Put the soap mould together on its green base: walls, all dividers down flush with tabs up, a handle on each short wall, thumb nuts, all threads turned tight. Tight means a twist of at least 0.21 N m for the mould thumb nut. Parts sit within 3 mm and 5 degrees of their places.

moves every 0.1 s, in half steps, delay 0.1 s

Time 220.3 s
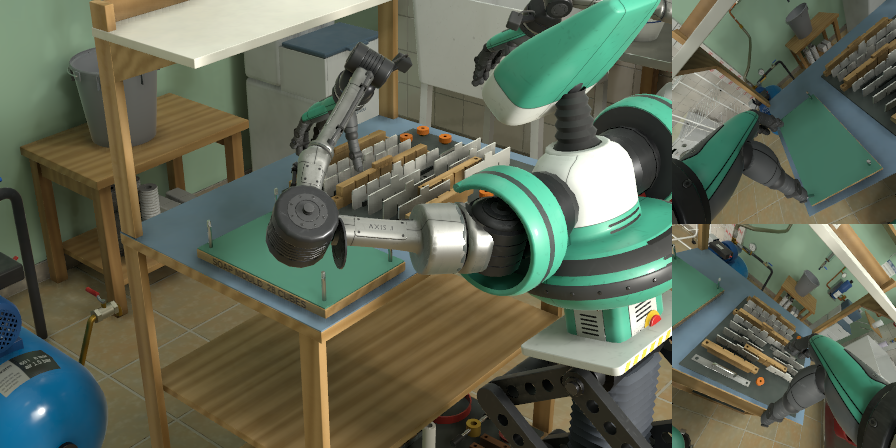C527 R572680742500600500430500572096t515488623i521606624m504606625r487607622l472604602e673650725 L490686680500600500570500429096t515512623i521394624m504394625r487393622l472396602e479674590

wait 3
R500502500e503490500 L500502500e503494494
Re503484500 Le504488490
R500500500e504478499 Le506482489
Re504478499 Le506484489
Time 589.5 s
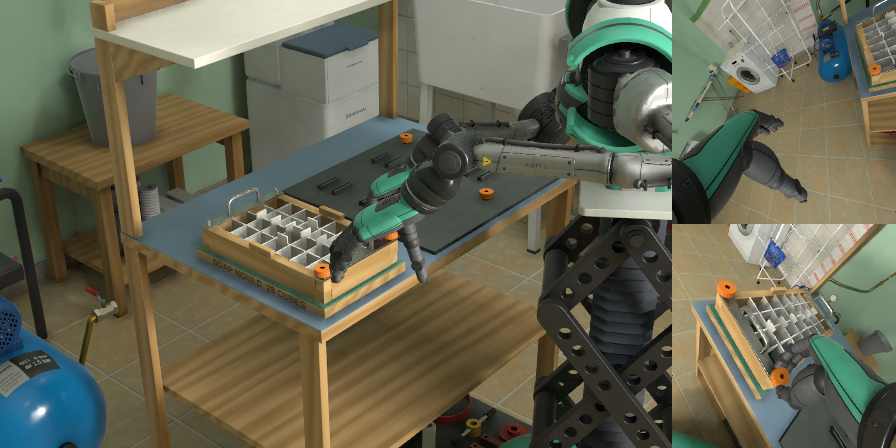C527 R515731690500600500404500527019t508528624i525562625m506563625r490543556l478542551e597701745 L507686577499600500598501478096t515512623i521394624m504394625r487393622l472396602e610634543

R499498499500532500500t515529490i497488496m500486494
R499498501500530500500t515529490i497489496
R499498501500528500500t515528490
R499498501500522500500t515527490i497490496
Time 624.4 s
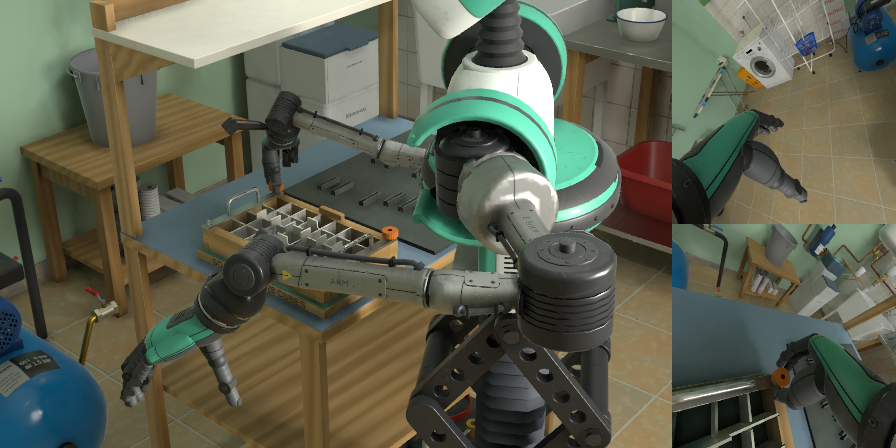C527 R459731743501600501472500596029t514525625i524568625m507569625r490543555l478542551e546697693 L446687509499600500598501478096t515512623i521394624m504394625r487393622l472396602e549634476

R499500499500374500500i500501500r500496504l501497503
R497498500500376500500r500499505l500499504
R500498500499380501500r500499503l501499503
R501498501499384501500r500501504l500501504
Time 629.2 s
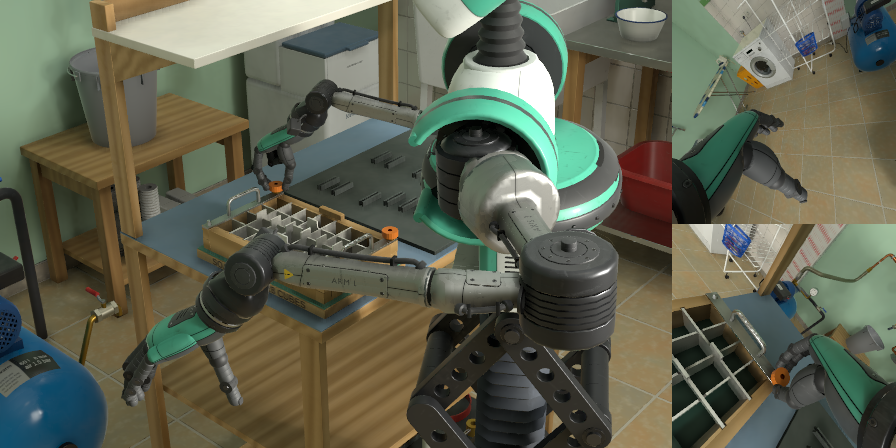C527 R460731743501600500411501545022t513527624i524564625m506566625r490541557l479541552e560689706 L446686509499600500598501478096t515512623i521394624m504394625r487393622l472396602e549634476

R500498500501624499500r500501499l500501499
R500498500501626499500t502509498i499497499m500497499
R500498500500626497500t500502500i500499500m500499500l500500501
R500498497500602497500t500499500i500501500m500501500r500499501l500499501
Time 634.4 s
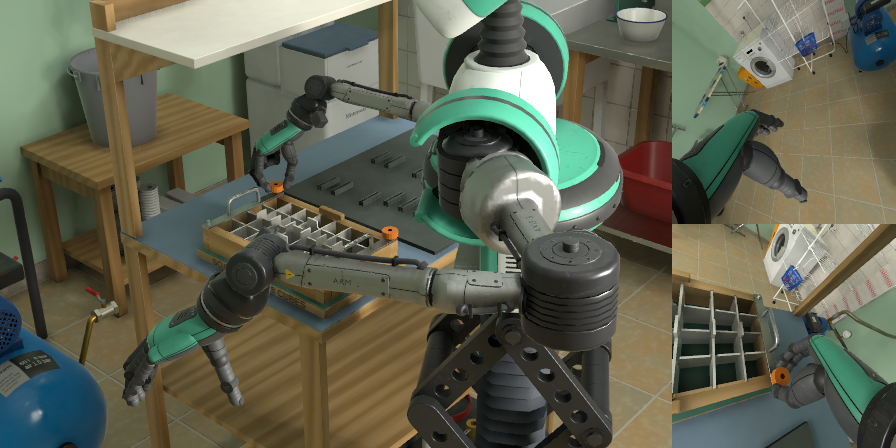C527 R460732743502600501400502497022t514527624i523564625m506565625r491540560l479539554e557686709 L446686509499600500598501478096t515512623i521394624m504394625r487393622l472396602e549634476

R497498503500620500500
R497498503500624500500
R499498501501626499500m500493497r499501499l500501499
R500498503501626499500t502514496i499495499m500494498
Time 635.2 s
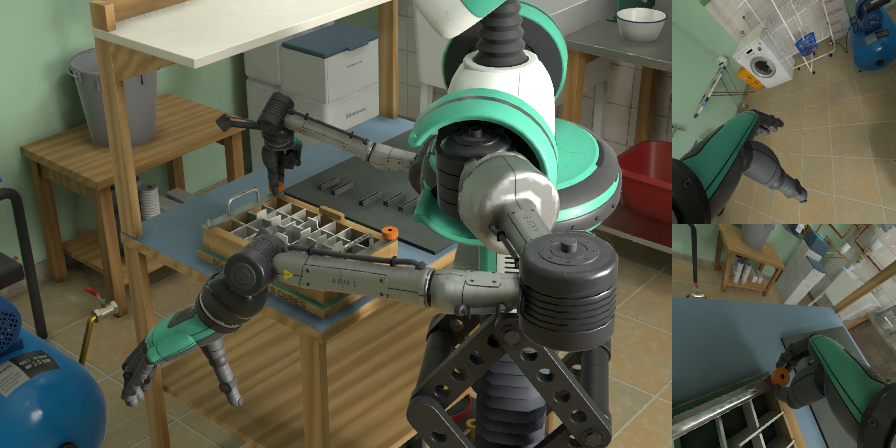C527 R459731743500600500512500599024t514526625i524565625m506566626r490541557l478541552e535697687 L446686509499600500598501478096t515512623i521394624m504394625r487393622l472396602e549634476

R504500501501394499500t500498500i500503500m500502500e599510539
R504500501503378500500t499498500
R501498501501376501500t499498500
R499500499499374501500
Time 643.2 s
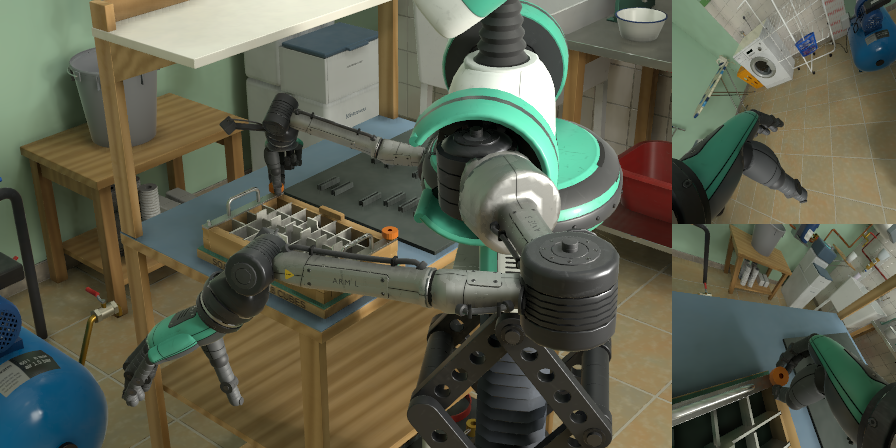C527 R460732743501600500505500600023t513526624i523565625m506563625r491540559l479540554e539696691 L446686509499600500598501478096t515512623i521394624m504394625r487393622l472396602e549634476

R499500501500412497500t501499500i500503500m500501499
R501500501501382499500t501498500i500503500m500501500
R503498500500376500500m500502500
R501498499499374499500m500501500e585466562
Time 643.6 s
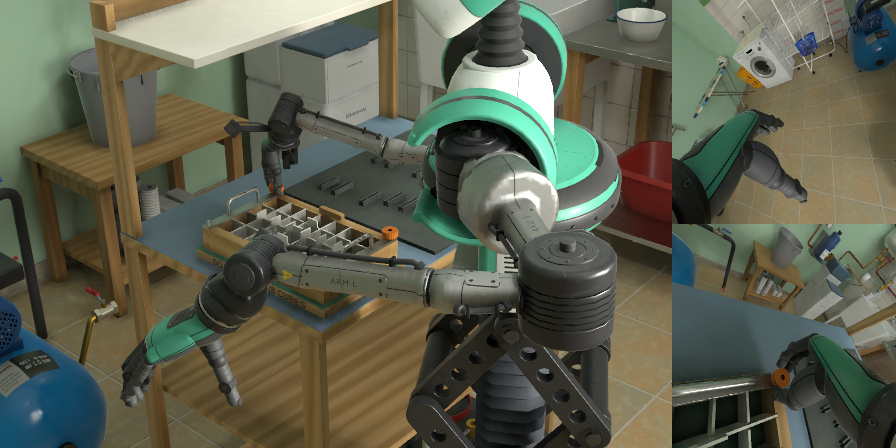C527 R459732743502600501468500595028t514524624i524568625m506566625r491540560l479540554e547697695 L446686509499600500598501478096t515512623i521394624m504394625r487393622l472396602e549634476

R497498500499376501500m500502500r500500502l500500502
R497500500499382501500t500501500i500501500m500502500l501499502
R499500501499386501500t501501500r500500502l501499503
R500498503497386500500r500500502
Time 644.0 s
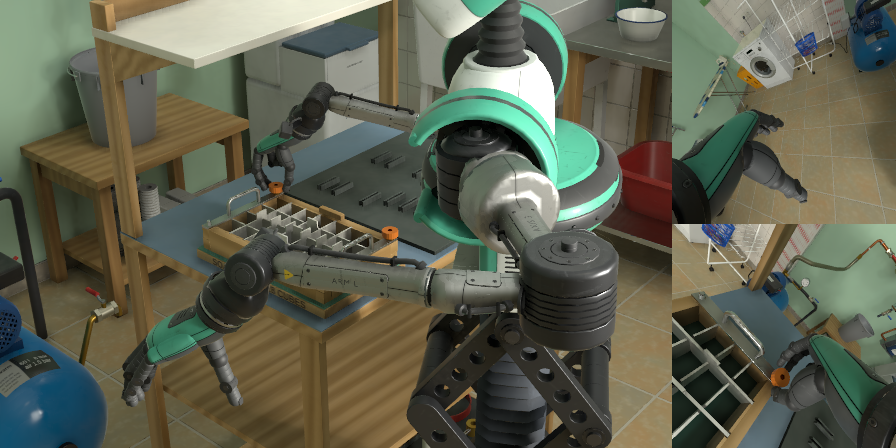C527 R459732743503600502407502537031t514523624i523569625m506568625r491540562l479540556e560688707 L446686509499600500598501478096t515512623i521394624m504394625r487393622l472396602e549634476

R500496503496386501500t501503500i500498500m501497500r499500504l500500503
R500498503496382501500t500505500i500496500m501495500
R499498501497386503500t500501500i500496500m500495500
R499496499497424503500t500499500i500496500m500495500
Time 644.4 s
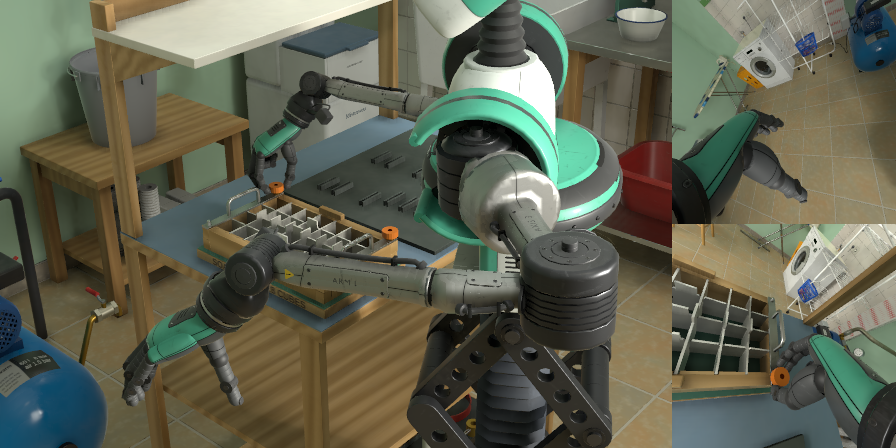C527 R460732743503600502409503458026t515526624i523567625m506566625r490540566l479539559e550680714 L446686509499600500598501478096t515512623i521394624m504394625r487393622l472396602e549634476

R499496499499468501500t500505499i500499500m500499500
Rt500513497i500498499m500498498r500501498l500500498
Rt500515497i499497499m500498498r500500497l501500497
Rt500512497m500497498r500500497
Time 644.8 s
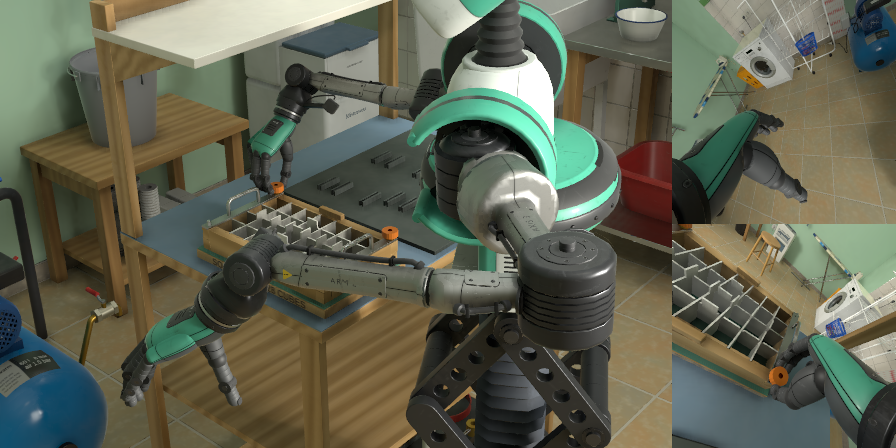C527 R460732744502600501429502430024t516526624i524566625m506564625r490540566l479539559e540675714 L446687509499600500598501478096t515512623i521394624m504394625r487393622l472396602e549634476

Rt500512497i499495499m500495498r500500497l501501497
Rt500513496i499494498m500494498r500500497
R500498497500512500500t500515496i499493498m500493498r500500497l500500498
R500498497500554500500m500494498r500501497l500500498
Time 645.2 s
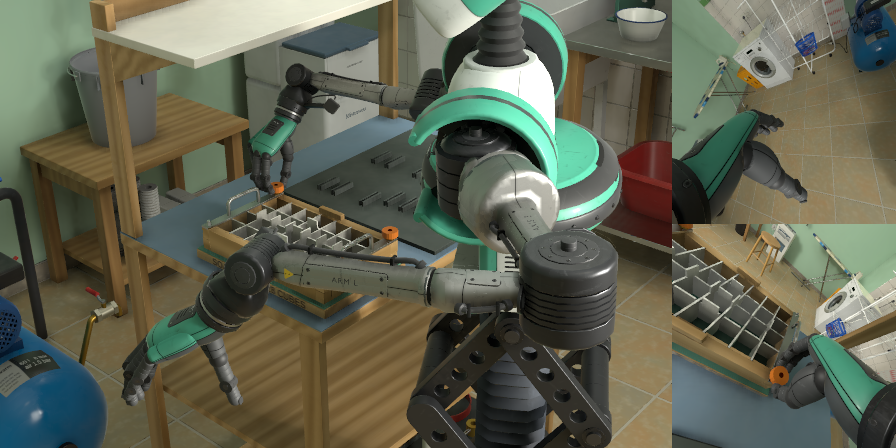C527 R460732744502600501429502430023t515527624i523566625m506564625r490540561l479540555e540675714 L446686509499600500598501478096t515512623i521394624m504394625r487393622l472396602e549634476

R503498497500596500500t501516496i500495499l500500498e598540493
R501498496500614500500r500501497l500501498e593550474
R501498499500614500500e568550463
R500498500500614500500t506515496r500501498l500501498
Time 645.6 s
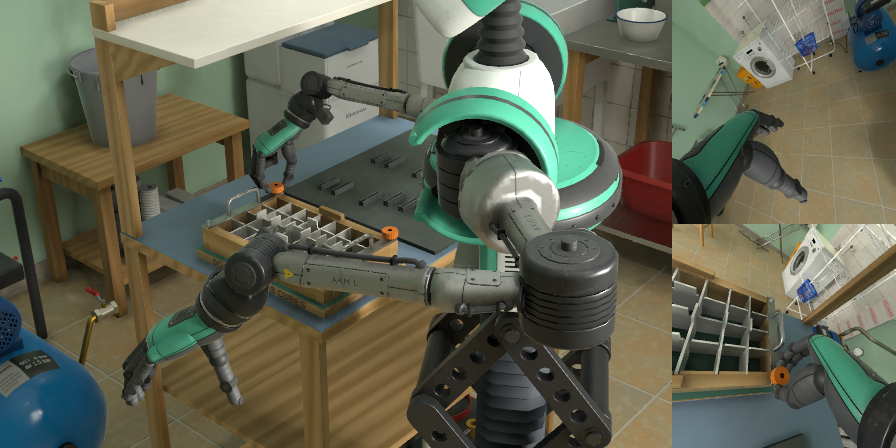C527 R460732743503600501402503478022t512528624i524565625m506565625r490541558l478540553e555682712 L446686509499600500598501478096t515512623i521394624m504394625r487393622l472396602e549633476

R499498499501614501500e515546456
R499498499503618500500
R500498500501622499500t508514496i498495498m499492497r500502499l500501500
R499498501501626499500t510514496
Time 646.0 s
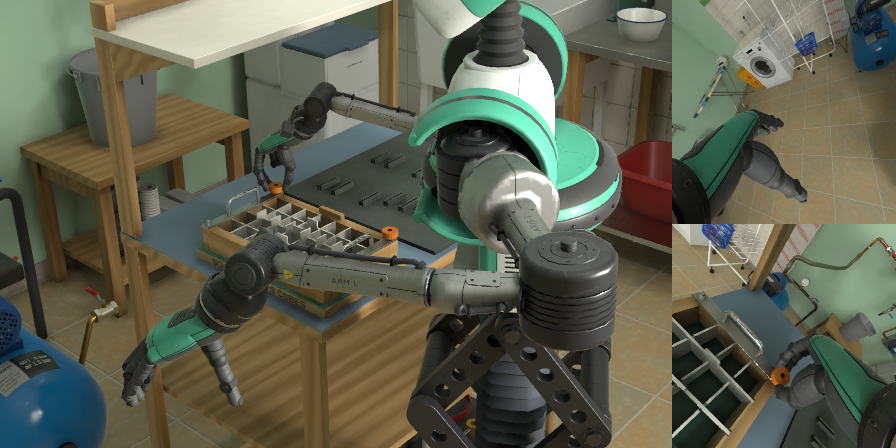C527 R460732743502600500417502555021t510529624i524565625m507566625r490542556l478541551e559692703 L446686509499600500598501478096t515512623i521394624m504394625r487393622l472396602e549634476

R499498499501624499500t510512497
R497496497503602497500t505505500i499497500m500499500r500499500
R496498499500456500500t501499500i501500500m501504501l500499500
Rt502497500i501501500m501506501
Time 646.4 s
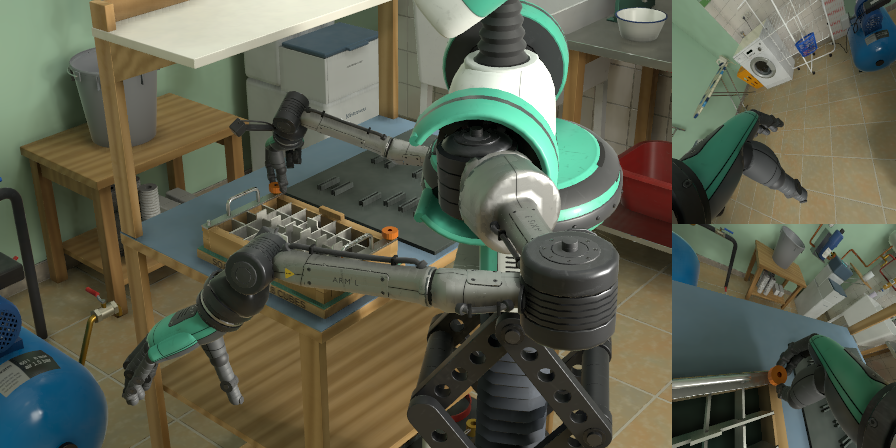C527 R461732744501600500484501599017t508531623i523566625m506561624r490543556l478542551e544698692 L446686509499600499598501478096t515512623i521394624m504394625r487393622l472396602e549634476

Rt503497500i501502500m501505501
Rt501497500i500501500m500504501
Rt501497500i500502500m500503500
Ri500501500m500502500
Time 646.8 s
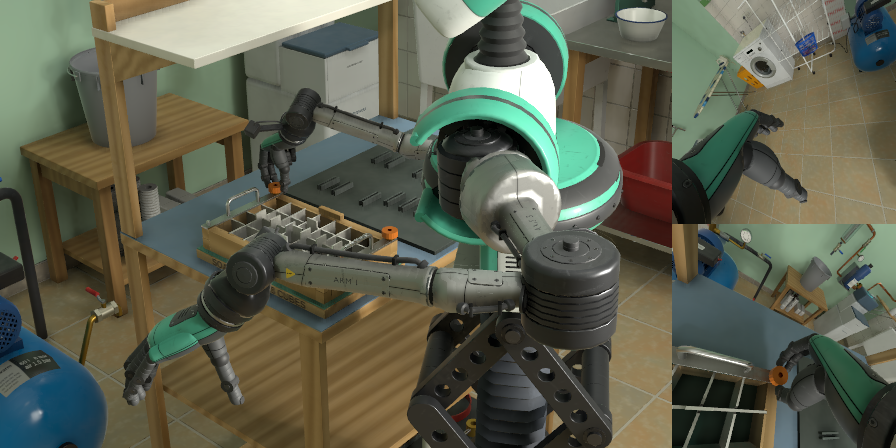C527 R460732743501600499450501587026t509527623i525568625m507568625r490542556l478541551e552697696 L446686509499600499598501478096t515512623i521394624m504394625r487393622l472396602e550634476

hold
Rt502499501r500499504l501498502
R499500501503498500500t504499501i499500500r500499503l501498505
Rt505504501i499496500m500495500r500499509l501499508
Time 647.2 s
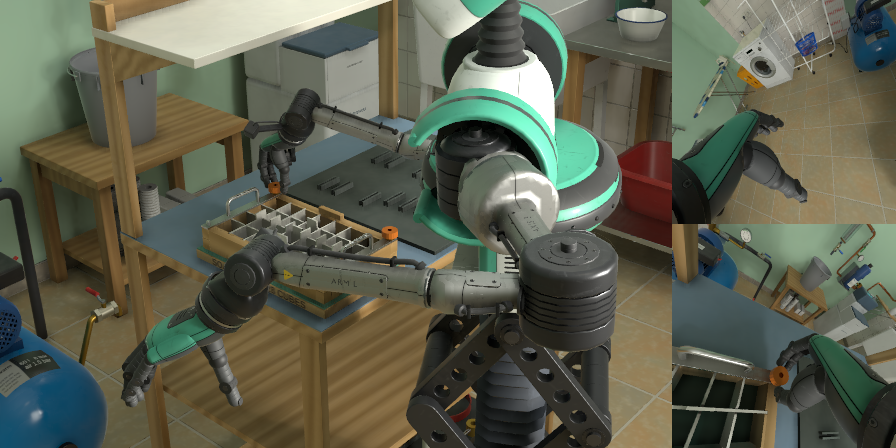C527 R460732743501600499450501587030t510524623i525569625m507570625r490542557l478540552e552697696 L446686509499600500598501478096t515512623i521394624m504394625r487393622l472396602e549634476

R500500500503500500500
R500500500t502500500i500496500m500495500
Rt501502500i500499500m500499500
Rt501507498i500498499m499499499l500500499
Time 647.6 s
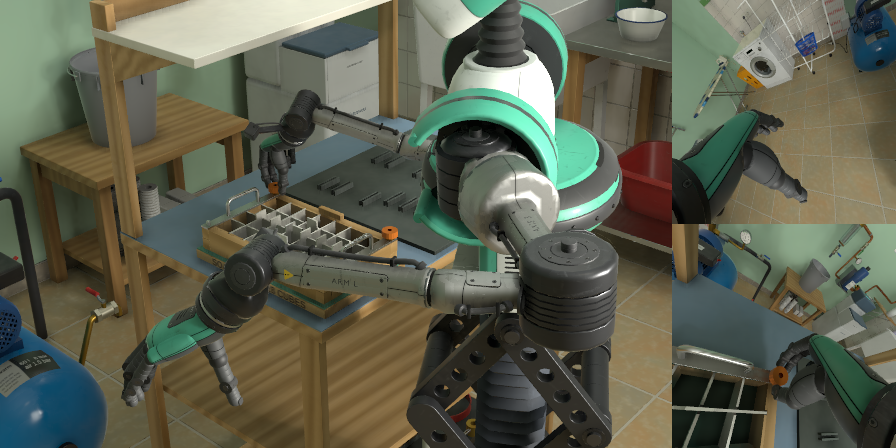C527 R460732743501600501450500587026t514525625i524566625m507565625r490540565l479539559e552697696 L446686509499600500598501478096t515512623i521394624m504394625r487393622l472396602e549634476

Rt501512497i499497499m499497498r500500497l500500497
Rt501513497i499495499m500496498l501500497
Rr500500497
Rt501511498r500500497l501501498
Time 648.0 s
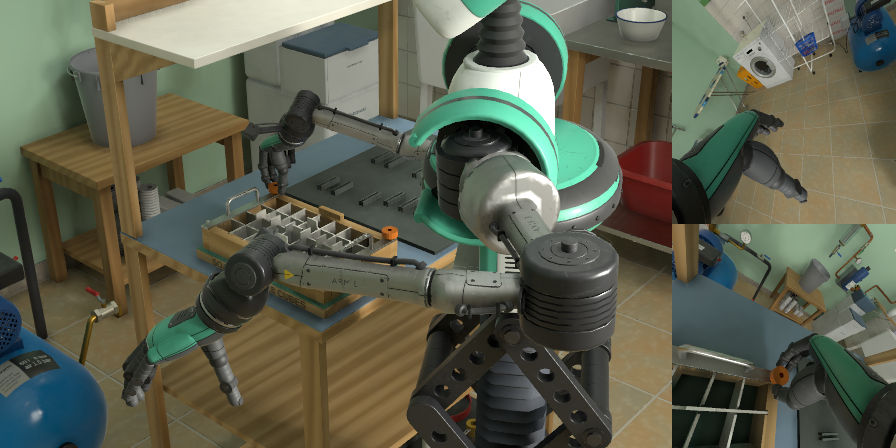C527 R460732743501600501450500587023t514527624i524566625m506564624r490540563l479539557e552697696 L446686509499600500598501478096t515512623i521394624m504394625r487393622l472396602e549634476

Rl500500498
Rr499500497l500500498
Rr499500497l500500498
hold
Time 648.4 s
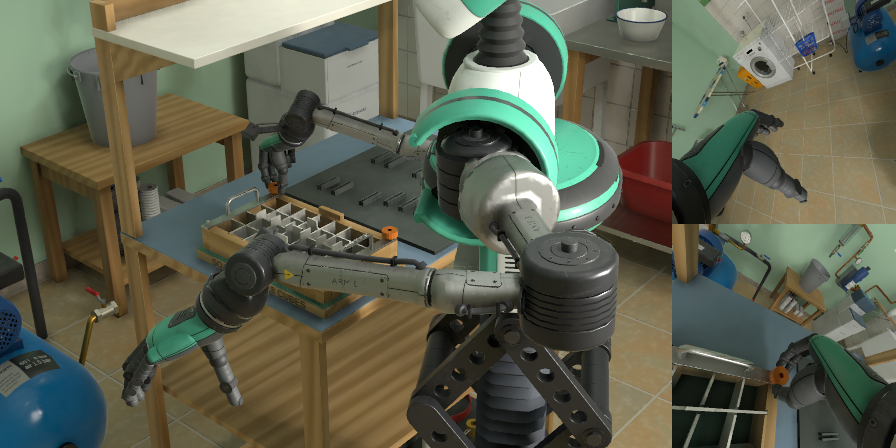C527 R460732743501600501450500587023t514527624i524566625m506564624r490540560l479540554e552697696 L446686509499600500598501478096t515512623i521394624m504394625r487393622l472396602e549634476

Rt501511497r500501498l500501498
hold
R499500501500506500500t502520494i499491497m499493497l500501499
R499500501500518500500t503530489i498486495m499488495r500502499
R497500500500526500500t504533487i498485495m499487495
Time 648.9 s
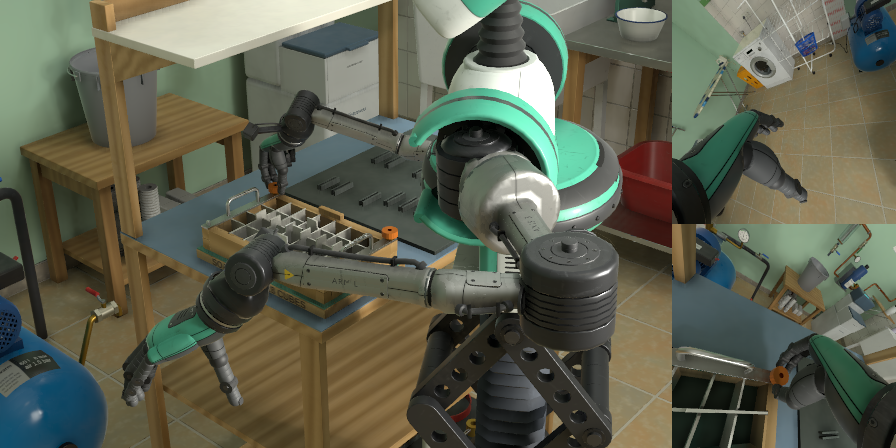C527 R460732743501600501453500588022t514527624i524565625m506563624r490541557l478541552e551697695 L446686509499600500598501478096t515512623i521394624m504394625r487393622l472396602e549634476

R497498500500528500500t505533487i498484495m500487495
R499498501500530500500r500501499e476500493
R499498501500530500500t508533487m500486494l500501499
R499498501501530499500
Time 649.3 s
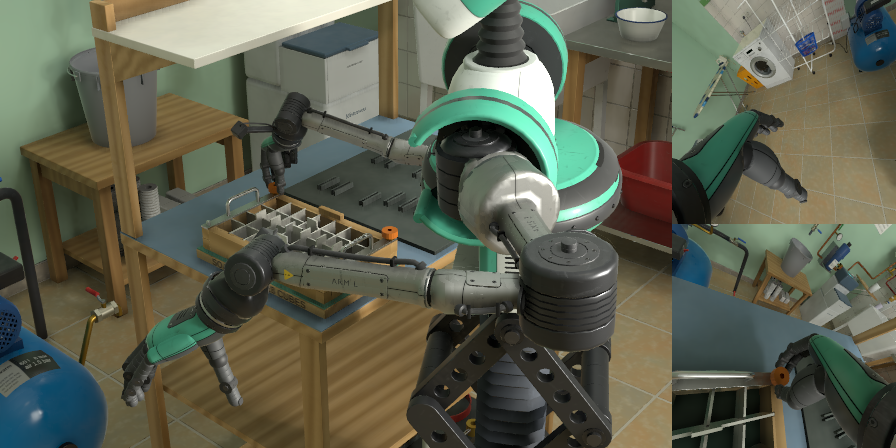C527 R459732743501600501471500596020t510528624i525563625m506563625r490543556l478541552e547697693 L446686509499600500598501478096t515512623i521394624m504394625r487393622l472396602e549634476

R499498501500530500500
R499498501500530500500t512533487
R500498500500530500500
R500498500500530500500t515533487i497487495
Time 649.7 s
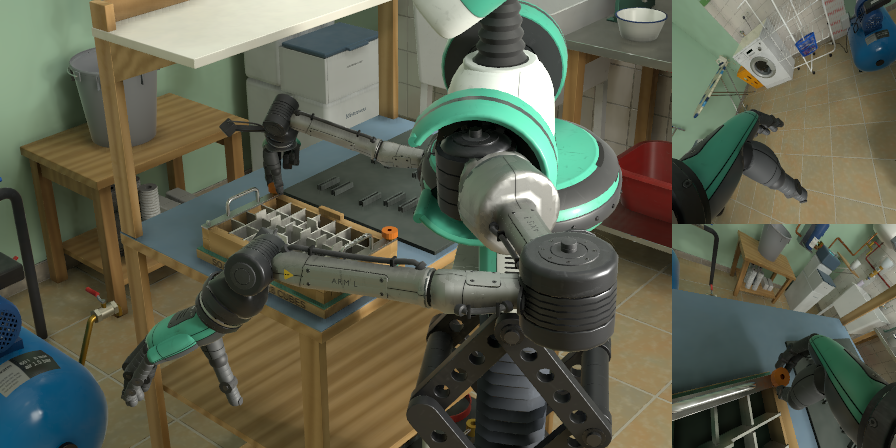C527 R459732743501600501492499600019t507529623i525562625m507563625r490543556l478542551e542697691 L446686509499600500598501478096t515512623i521394624m504394625r487393622l472396602e549634476

R500498500500530500500
R500498500500526500500t518532487
R500498500500518497500
R500498500499514499500t519531488i497488496
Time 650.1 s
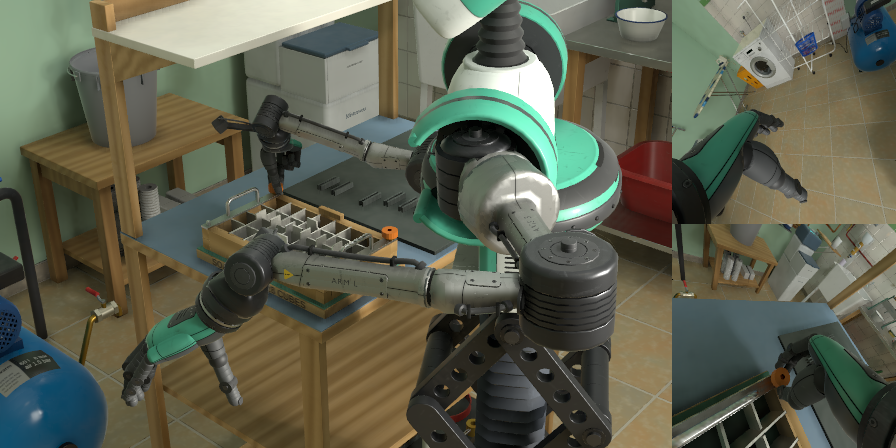C527 R459732743501600501510499599019t506529623i525562624m507564625r490543556l478542551e536697689 L446686509499600500598501478096t515512623i521394624m504394625r487393622l472396602e549634476

R500498500500512500500
R500500500500498500500t520531488
Rt521531487
hold
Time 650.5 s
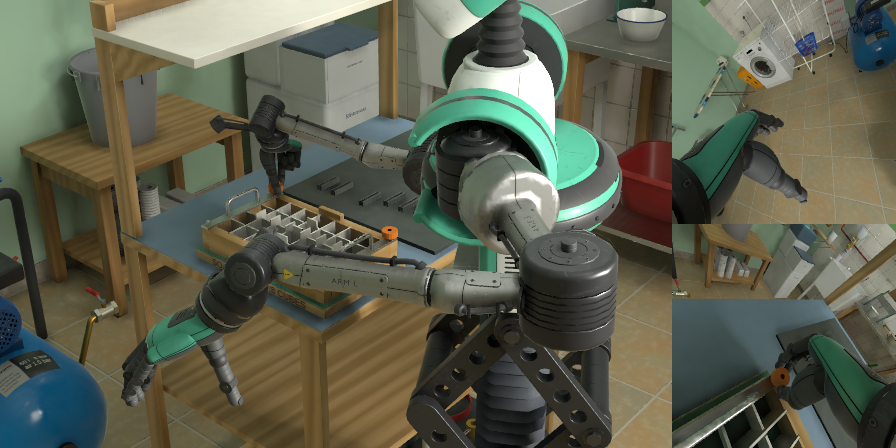C527 R459732743502600501512499599019t507529623i525562625m507564625r490543556l478542551e535696689 L446686509499600500598501478096t515512623i521394624m504394625r487393622l472396602e549634476

hold
Rt521532487i496487495
Rt516524492i497490496m498489495
Rt506508499i499496499m499496499
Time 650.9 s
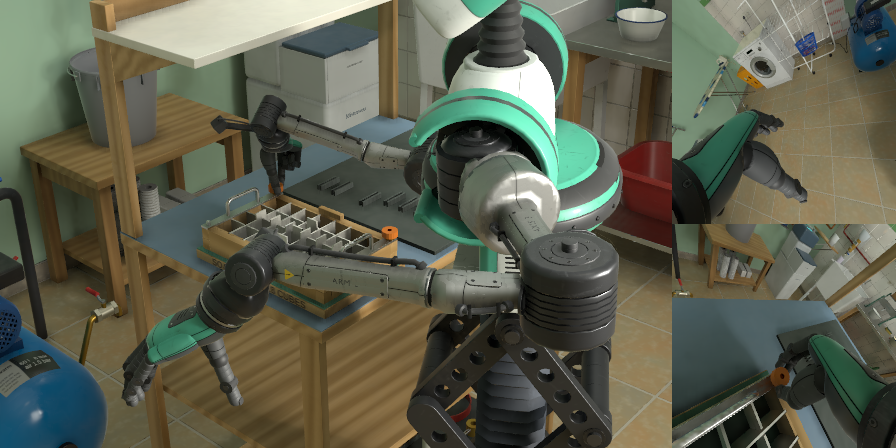C527 R459732743502600501511499599020t509529624i524563625m507564625r490543556l478542551e535696689 L446686509499600500598501478096t515512623i521394624m504394625r487393622l472396602e549634476

Rt499500500i501500500m501500500
Rt500499500i501501500m501501500
Rt501499500i500502500m501502500
Rt502498500i500503500m500503500
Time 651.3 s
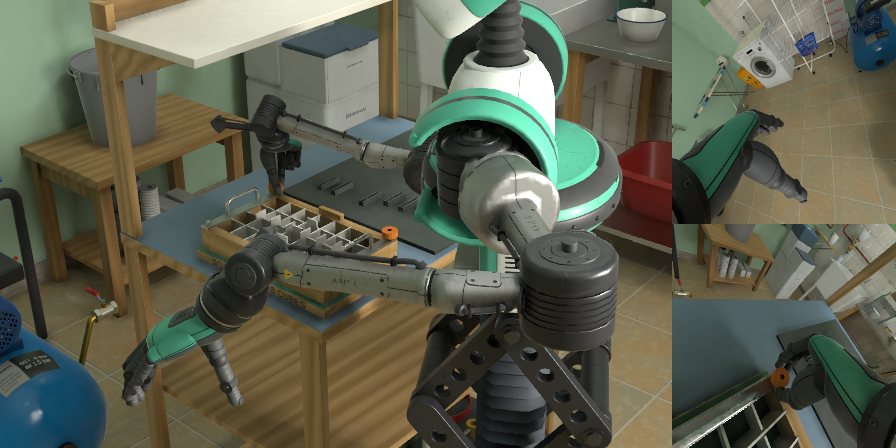C527 R459732743502600501512499599023t506526624i525564625m507565625r490543556l478542551e535696689 L446686509499600500598501478096t515512623i521394624m504394625r487393622l472396602e549634476

Rt503495500i500506500m500506500r500499501l500499501
Rt506494500i499506500m499507500r500500503l501498504
Rt505497500m499504500r500499504l500499503
Rt504500500r500496505l501498505
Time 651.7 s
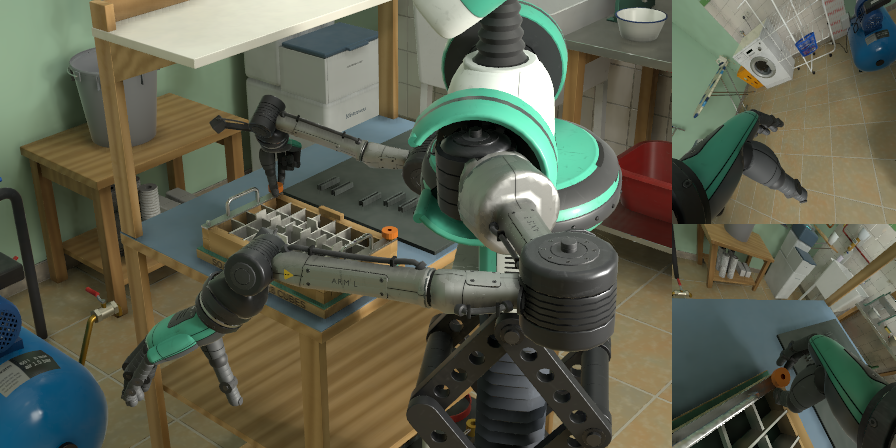C527 R459732743502600501512499599035t511521624i524570625m507572625r490543558l478541553e535696689 L446686509499600500598501478096t515512623i521394624m504394625r487393622l472396602e549634476

Rr500498505l500500503
Ri500501500r500499505l500500503
Rt501500500l500500502
Rr500500502
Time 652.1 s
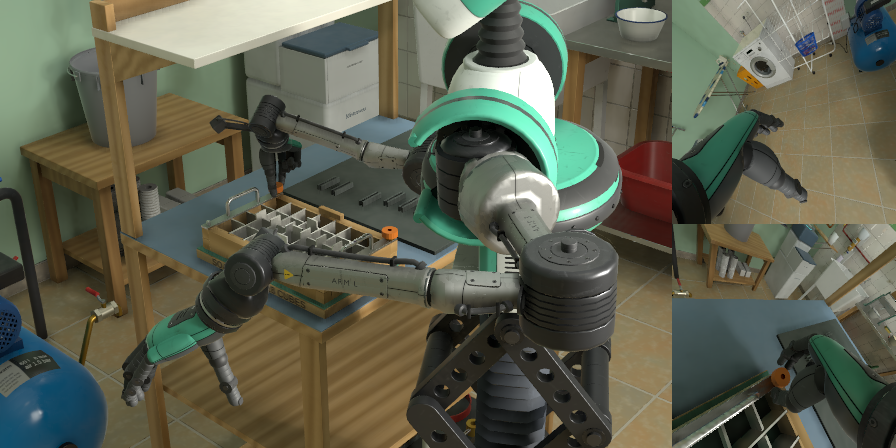C527 R459732743502600501512499599035t514522624i524572625m506572625r490540564l478540557e535696689 L446686509499600500598501478096t515512623i521394624m504394625r487393622l472396602e549634476

hold
Rl501500501
hold
R501500501l500499501
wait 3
R503476500
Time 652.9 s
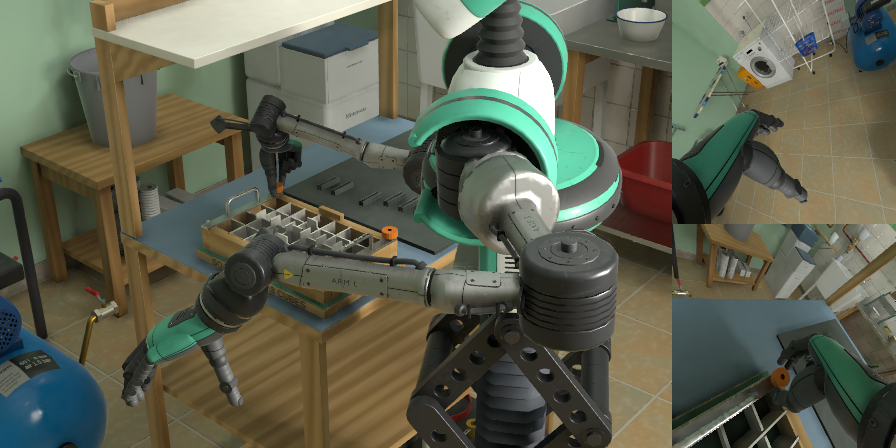C527 R459732743502600501512499599036t515522624i524572625m506572625r490540566l478539560e535696689 L446686509499600500598501478096t515512623i521394624m504394625r487393622l472396602e549634476

R503454500
R508438503500498500500
R520440503
R541454507500496500500
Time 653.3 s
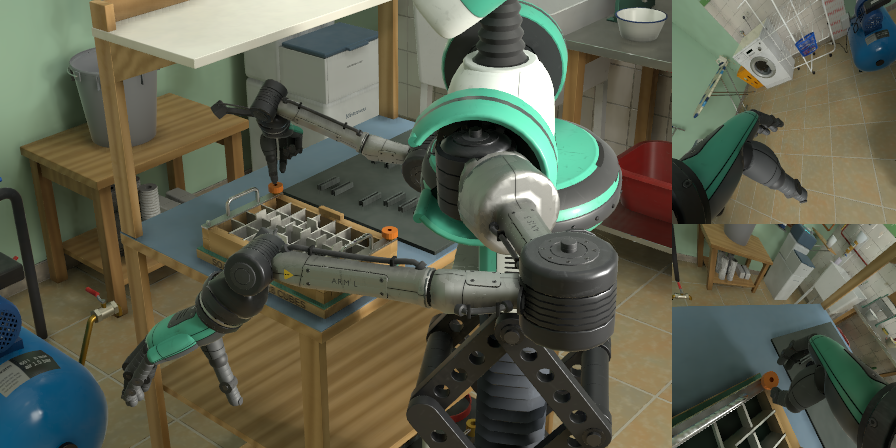C527 R461722744502600501511499599036t515522624i524572625m506572625r490540566l478539560e535696690 L446686509499600500598501478096t515512623i521394624m504394625r487393622l472396602e549634476

R562474511500494500500
R585486514500492500500
R602490517500490500500
R610494517499490499500e603512504
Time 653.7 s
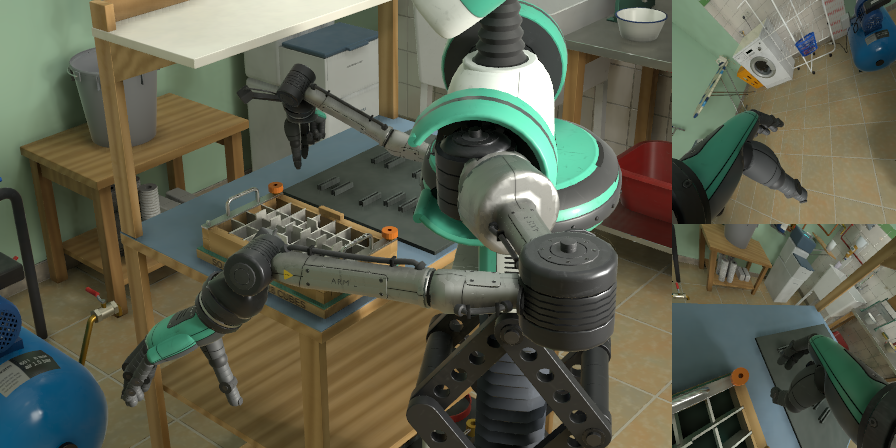C527 R475717746501600501507499600036t515522624i524572625m506572625r490540566l478539560e545698692 L446686509499600500598501478096t515512623i521394624m504394625r487393622l472396602e549634476

R613494517499490499500
R613496520499490499500
R612500518499490499500
R612502518501490499500
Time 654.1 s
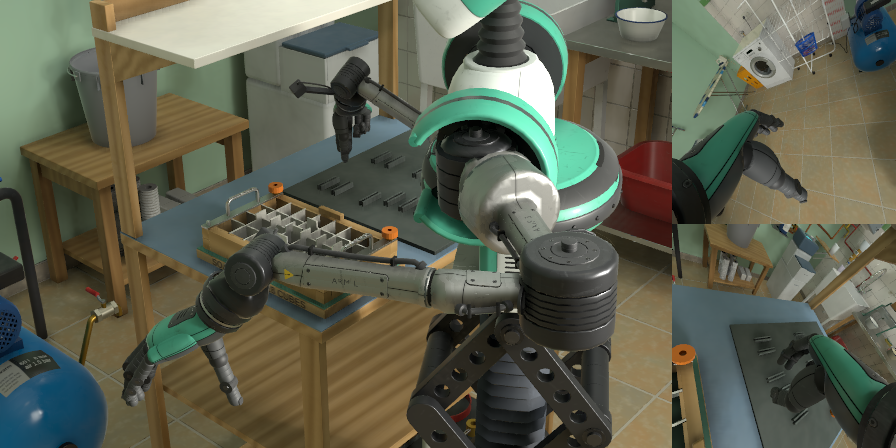C527 R498716750501600500499500600036t515522624i524572625m506572625r490540566l478539560e566700691 L446686509499600500598501478096t515512623i521394624m504394625r487393622l472396602e549634476

R612504518501490499500
R612510518500490500500e590490457
R612514518499490499500
R613516520499490499500
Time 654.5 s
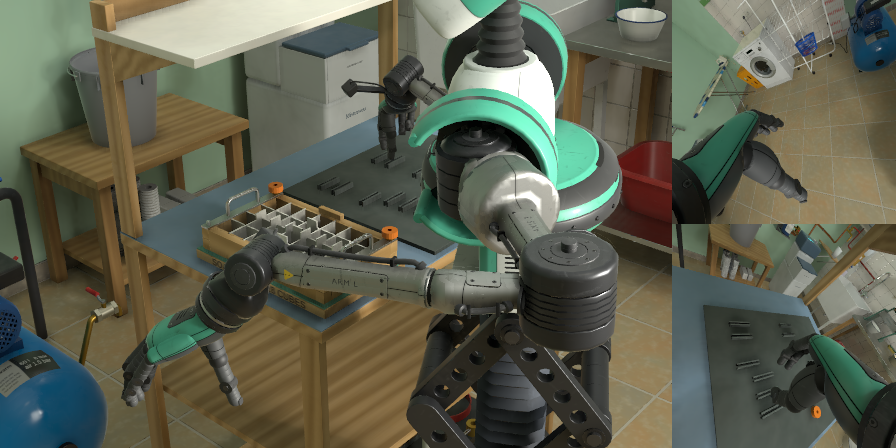C527 R521718753501600500492500600036t515522624i524572625m506572625r490540566l478539560e585699683 L446687509499600500598501478096t515512623i521394624m504394625r487393622l472396602e549634476

R612518518500490500500
R612522518500490500500
R609524518500490500500e559472449
R609526518500490500500
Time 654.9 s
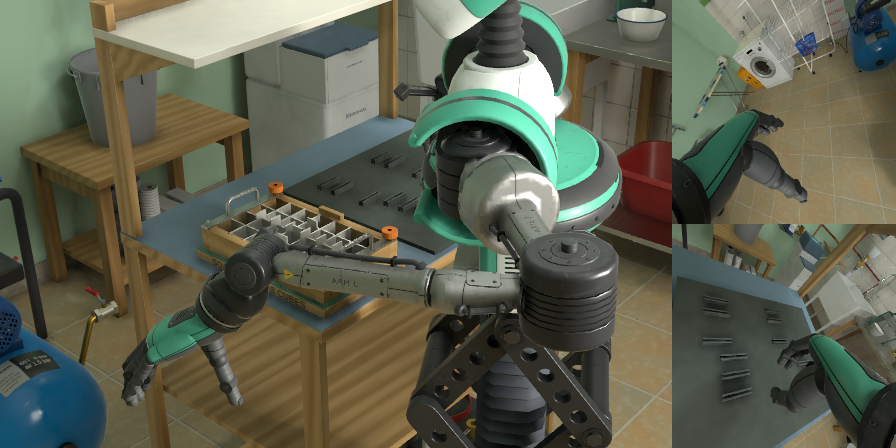C527 R545721757502600500484501599036t515522624i524572625m506572625r490540566l478539560e600696672 L446686509499600500598501478096t515512623i521394624m504394625r487393622l472396602e549634476

R606526518501490499500
R595526515501492499500
R575530513500494500500
R551544508500496500500
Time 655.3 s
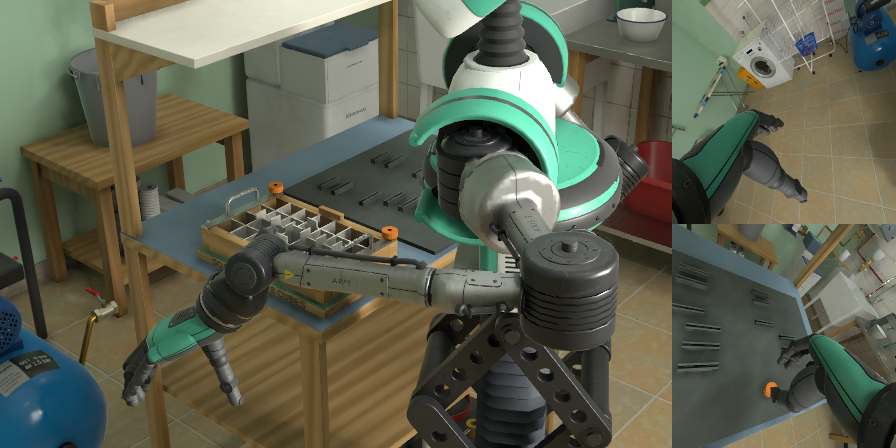C527 R566727760502600500478501597036t515522624i524572625m506572625r490540566l478539560e609690663 L446686509499600500598501478096t515512623i521394624m504394625r487393622l472396602e549634476

R530558507500498500500
R511558503
R503548500
R500528500
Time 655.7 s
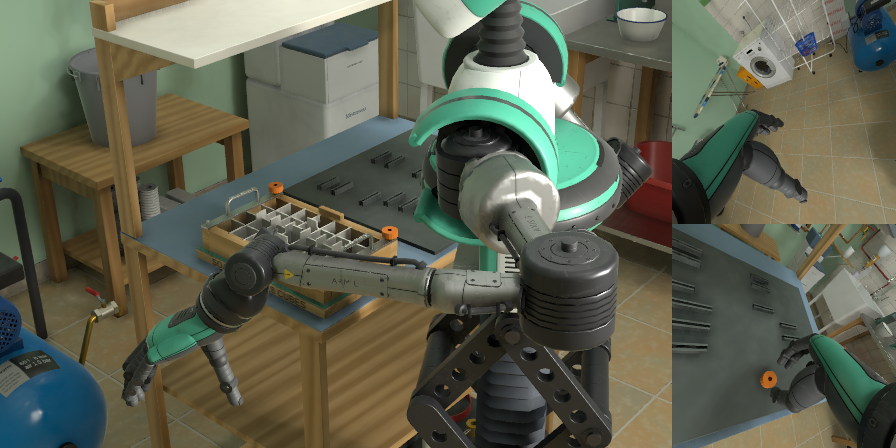C527 R571738761502600499476501597036t515522624i524572625m506572625r490540566l478539560e610690661 L446686509499600500598501478096t515512623i521394624m504394625r487393622l472396602e549634476

hold
R500500500
hold
hold
R499514504500498500500
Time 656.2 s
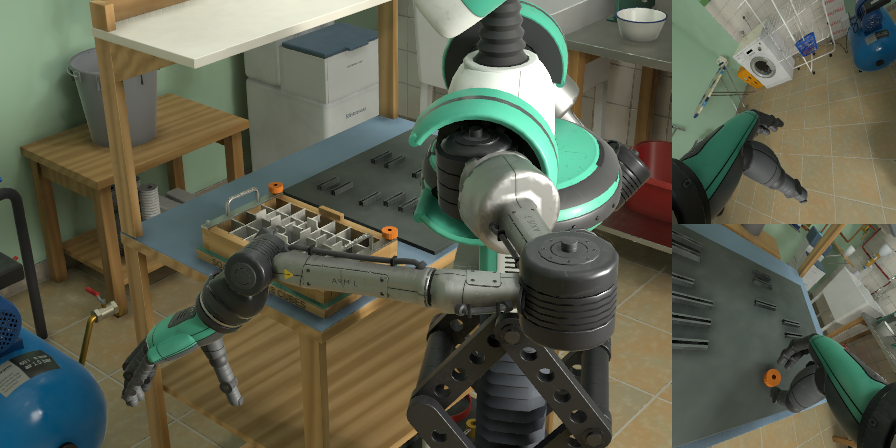C527 R571740761502600500476501597036t515522624i524572625m506572625r490540566l478539560e609690660 L446686509499600500598501478096t515512623i521394624m504394625r487393622l472396602e549634476

R497528508501496501500
R499536507
R500532503
R500520500
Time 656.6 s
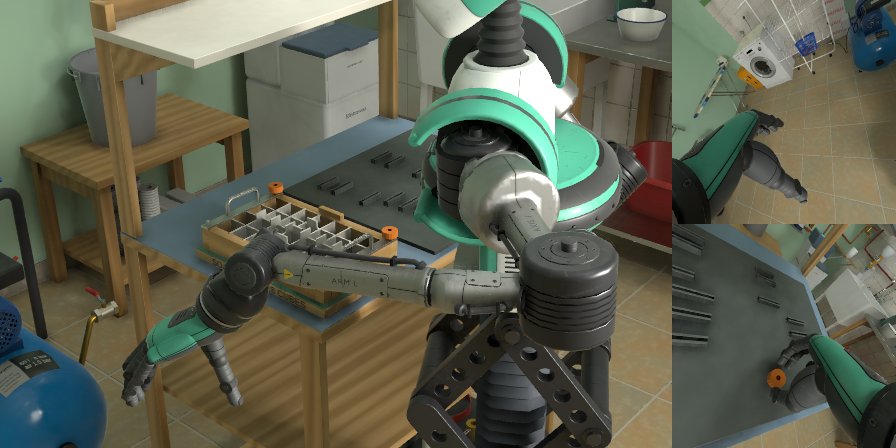C527 R571746763501600500474500597036t515522624i524572625m506572625r490540566l478539560e608691661 L446686509499600500598501478096t515512623i521394624m504394625r487393622l472396602e549634476

hold
hold
hold
Rt500504500i500496500m500495500
hold
